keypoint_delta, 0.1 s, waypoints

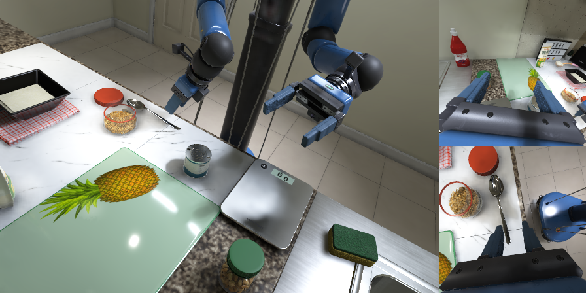R -31 490 690, -36 91 21, 50 0 86, 40. L 193 313 443, -76 30 -58, -60 0 80, 94. Camera 549, 13 66 74, 98 -19 0

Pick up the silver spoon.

R459502503500500497496500499 L500501500
